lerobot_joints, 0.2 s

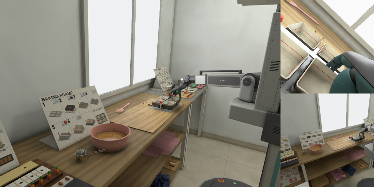R joints 16 81 92 23 -49 -40, 702 -115 78, 2 -1 -100, 97 24 2, 79, tips 15 2 122, 24 97 121, 6 95 123, -8 29 72, -17 31 64. Torso joints 686. Base. Camera -222 1418 570, 64 -72 -25, -74 -67 4
{"j1.pos": 15.8, "j2.pos": 80.9, "j3.pos": 92.4, "j4.pos": 23.2, "j5.pos": -48.7, "j6.pos": -40.3, "grip.pos": 85, "thumb_x.pos": 15.2, "thumb_y.pos": 1.7, "thumb_z.pos": 121.8, "index_x.pos": 23.6, "index_y.pos": 96.6, "index_z.pos": 120.9, "middle_x.pos": 6.1, "middle_y.pos": 95.4, "middle_z.pos": 122.8, "ring_x.pos": -8.4, "ring_y.pos": 29.4, "ring_z.pos": 71.7, "little_x.pos": -17.4, "little_y.pos": 31.0, "little_z.pos": 63.6, "t1.pos": 686.3, "forward.pos": 0.0, "left.pos": 0.0, "turn_left.pos": 0.0}

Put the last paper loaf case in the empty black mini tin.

{"j1.pos": 15.9, "j2.pos": 81.2, "j3.pos": 91.6, "j4.pos": 23.1, "j5.pos": -48.9, "j6.pos": -40.2, "grip.pos": 87, "thumb_x.pos": 15.2, "thumb_y.pos": 0.7, "thumb_z.pos": 121.8, "index_x.pos": 23.6, "index_y.pos": 97.4, "index_z.pos": 121.1, "middle_x.pos": 6.1, "middle_y.pos": 96.1, "middle_z.pos": 122.9, "ring_x.pos": -8.3, "ring_y.pos": 29.0, "ring_z.pos": 72.2, "little_x.pos": -16.9, "little_y.pos": 31.0, "little_z.pos": 64.4, "t1.pos": 686.3, "forward.pos": 0.0, "left.pos": -0.2, "turn_left.pos": 0.0}
